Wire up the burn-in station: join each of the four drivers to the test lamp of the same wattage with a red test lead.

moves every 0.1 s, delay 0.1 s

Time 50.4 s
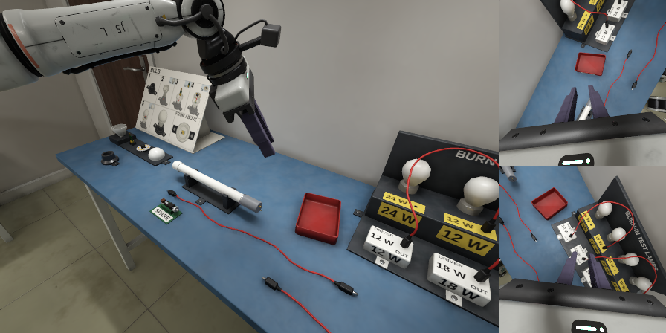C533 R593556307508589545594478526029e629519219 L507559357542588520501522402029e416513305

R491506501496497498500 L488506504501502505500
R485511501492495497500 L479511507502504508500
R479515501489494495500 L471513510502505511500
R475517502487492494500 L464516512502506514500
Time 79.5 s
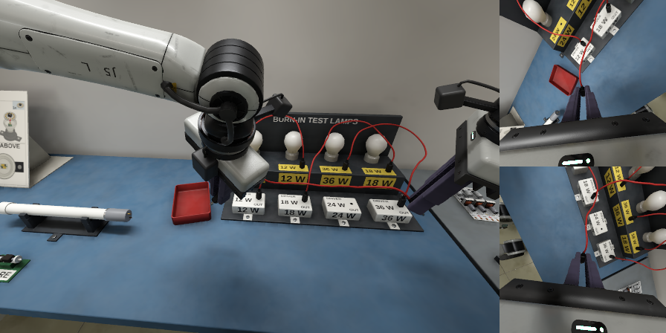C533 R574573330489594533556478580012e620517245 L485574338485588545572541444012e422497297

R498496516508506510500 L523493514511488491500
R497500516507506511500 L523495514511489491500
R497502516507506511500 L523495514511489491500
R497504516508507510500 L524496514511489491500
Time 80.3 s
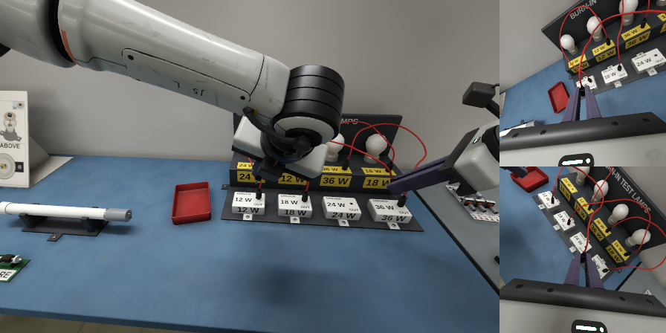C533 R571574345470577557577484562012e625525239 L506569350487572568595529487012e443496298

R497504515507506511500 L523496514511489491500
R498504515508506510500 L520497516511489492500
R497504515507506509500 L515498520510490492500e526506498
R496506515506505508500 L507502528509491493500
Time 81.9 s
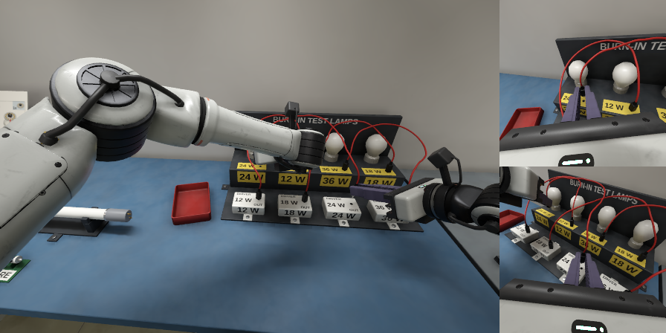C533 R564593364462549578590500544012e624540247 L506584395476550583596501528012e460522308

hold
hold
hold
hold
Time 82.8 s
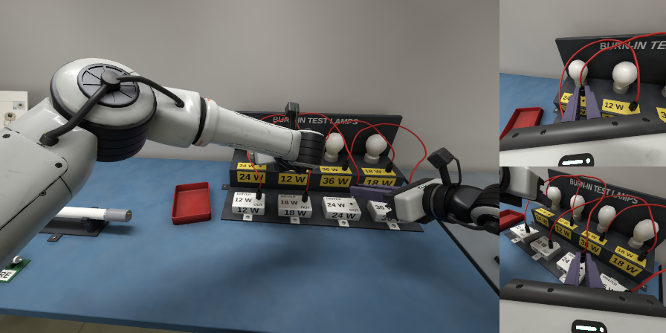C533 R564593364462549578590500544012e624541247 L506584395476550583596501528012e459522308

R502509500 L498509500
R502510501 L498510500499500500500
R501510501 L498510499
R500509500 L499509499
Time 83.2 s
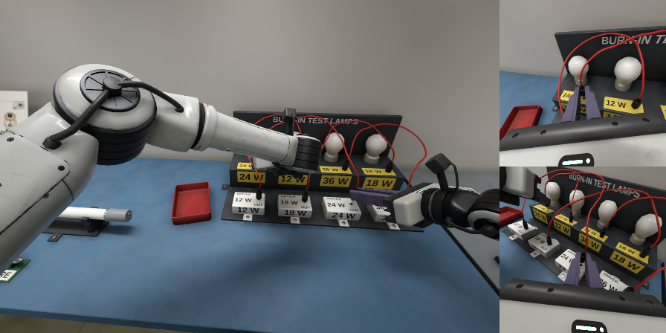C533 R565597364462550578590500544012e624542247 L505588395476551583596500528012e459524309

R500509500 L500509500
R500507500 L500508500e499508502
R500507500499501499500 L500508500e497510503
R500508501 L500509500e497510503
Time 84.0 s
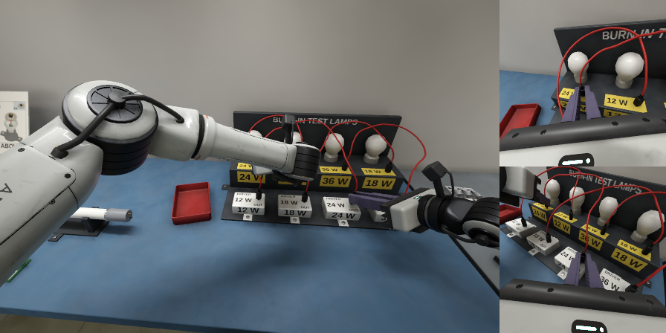C533 R565599364462549579590500543012e624545248 L505590395476549584596500528012e458528310

hold
R500509501 L500509500
R500512501 L500511500
R500516501e498500504 L500513500
R500521501e497503505 L500516500
R500526501e497510504 L500519500
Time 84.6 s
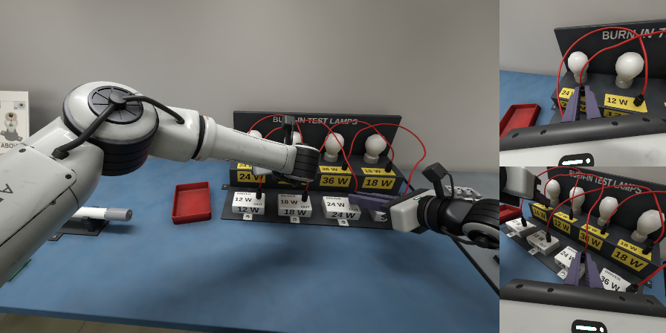C532 R565600365462547579590499544012e624545249 L505590396476548584596499528012e459528311

R500530501 L500522500
R500529500 L500520500
R500531501 L500521501
hold
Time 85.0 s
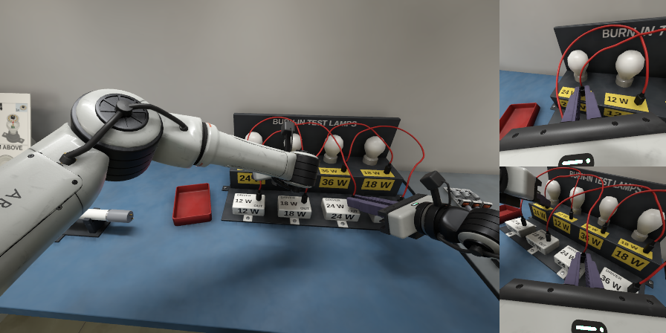C532 R565602366461545580590499544012e624549249 L505592396476548585596499528012e459530312

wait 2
R500528500 L500519501
R500525500 L500517501
R500519500 L500513501
R500512500 L500508501
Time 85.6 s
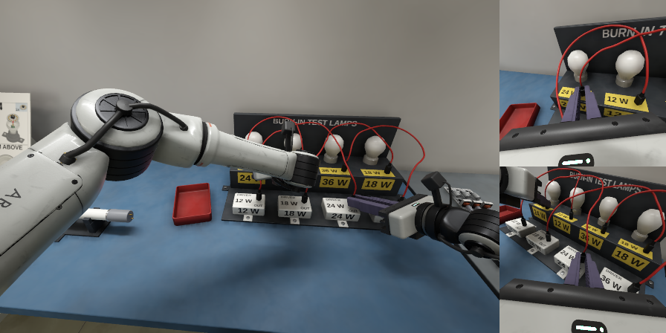C532 R565602365461545580590500544012e624548248 L505592396476548584596499528012e459530311

R500505500 L499504501
R500499500 L499500500
R500497500 L499498500
R500495500 L499497500
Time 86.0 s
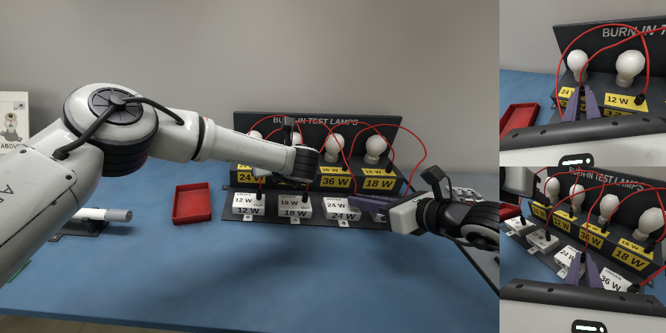C533 R565601364462550578590500543012e624545247 L505591395477551583596500527012e458528310

R500496500 L499498500
hold
R501497499 L500499500
R501498499 L500500500
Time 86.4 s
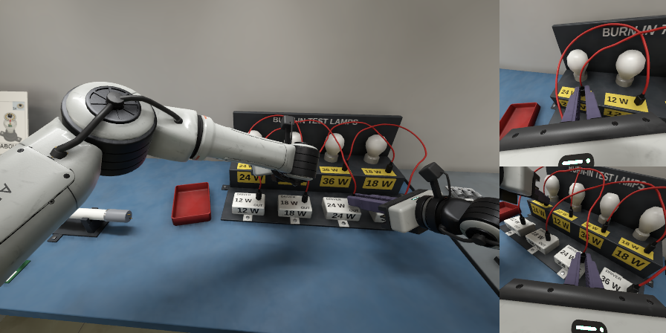C533 R565601364463551577590500543012e623545248 L505592395476552582596500527012e458528310

hold
hold
R501498499500500500510 L500500500501500500510
hold
R501498499501500500517 L500500500500500500517
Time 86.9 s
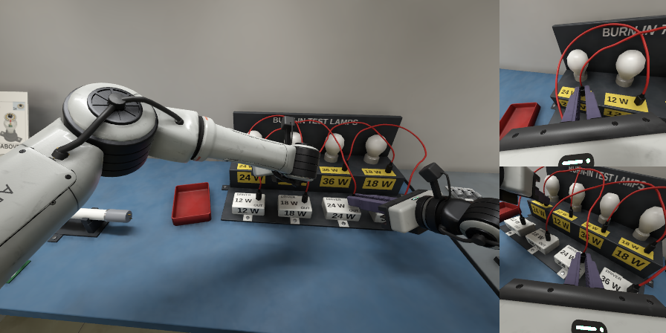C533 R565601364462551577590500543012e623544248 L505592395476551583596500528015e458528310

hold
R501498499500500500500 L500501499
R500502499
hold
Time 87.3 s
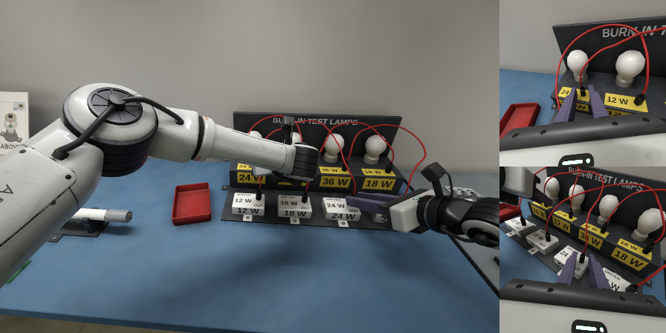C533 R565601364462550578590500543029e623544248 L505592395476551583596500528029e458528310

hold
R500500499 L500500499
R501499498 L501499498
R503496495 L502496495
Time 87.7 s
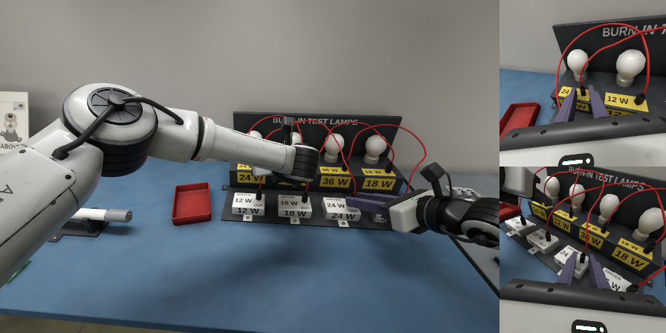C533 R565601364462551578590500543029e624544247 L505592395476551583596500528029e458528310

R505492489e506493490 L504492488
R508487483e509489482 L506486479e499495500
R511481477e511489475 L508479470e500481495
R512478473e512489470 L509475464e503474492
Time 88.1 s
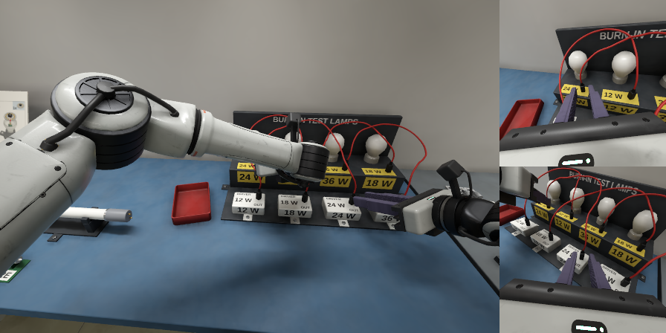C533 R569594356463551578590500543029e627540239 L508585386476551583596500527029e457522308

R512475472 L511473459e504475491
R512476472 L512475457
R512476473 L512474457
R512478475 L511476460
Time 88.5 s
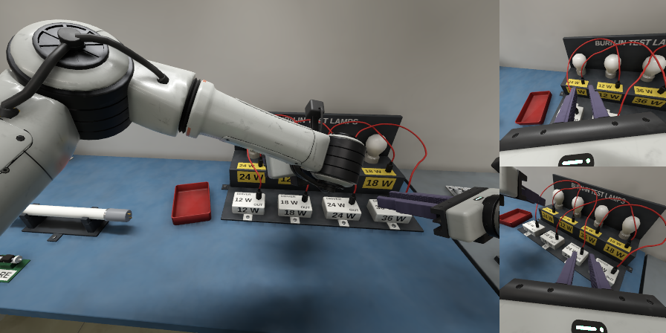C533 R574585346463551578590500543029e631537228 L512575369477551583596500527029e458514306

R509481479 L509480467
R506487485 L506486477
R504493492 L504492488
R502497498 L502498495
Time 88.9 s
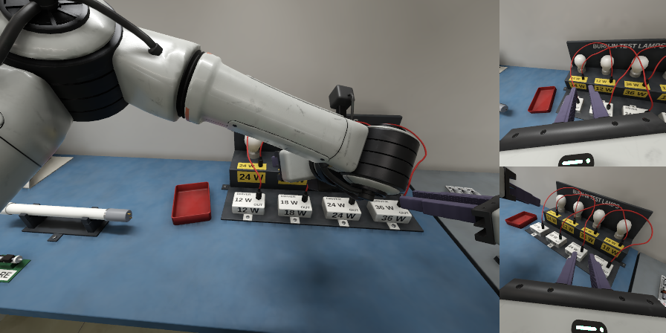C533 R578577337462551578590500543029e633537216 L516566356477551583596500527029e461508302

hold
R500500500 L500500500
hold
hold
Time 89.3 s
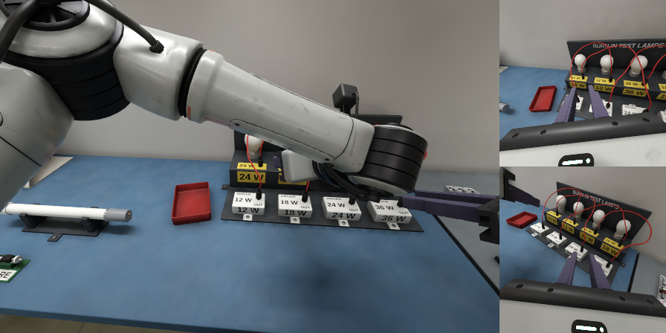C533 R578577337462551578590500544029e633537216 L516566356476551583596500528029e461507302

hold
hold
hold
hold
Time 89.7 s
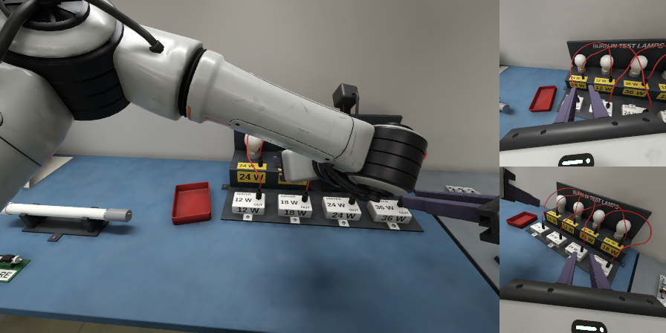C533 R578577337462551578590500544029e633537216 L516566356476551583596500528029e461507302

hold
hold
hold
hold
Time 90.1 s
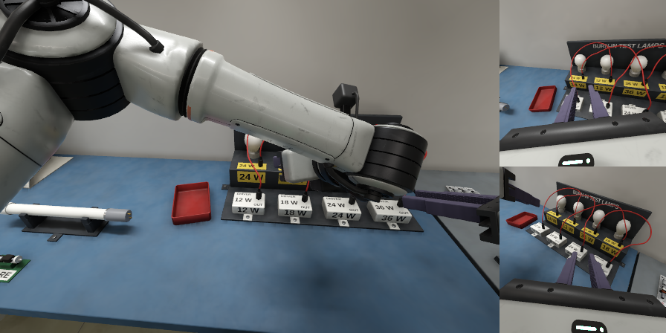C533 R578577337462551578590500543029e633537216 L516566356476551583596500528029e461507302

done
